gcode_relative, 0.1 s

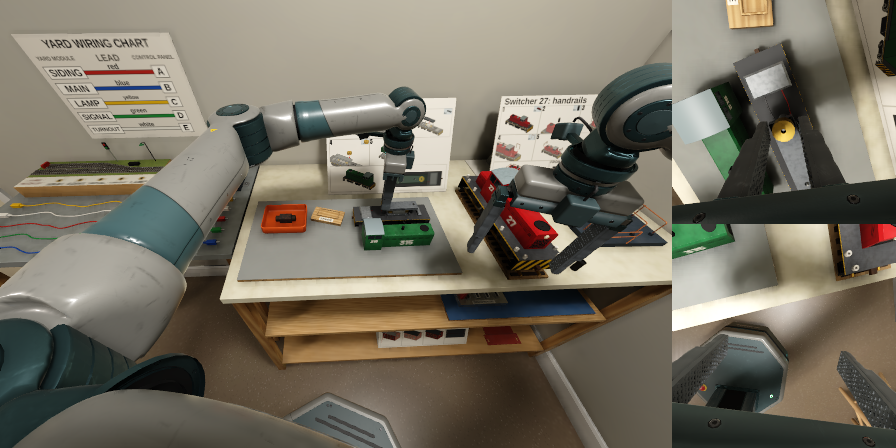R 486 -193 193, 0 0 -100, 0 -100 0, 128. L 677 65 88, 0 0 -100, 99 15 0, 34. Camera 132 26 553, 64 23 -73, 33 -94 0

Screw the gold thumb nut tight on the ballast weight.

T2 G91 G1 X0.0 Y0.0 Z0.0 A0.0 B0.0 C0.0 S4.6
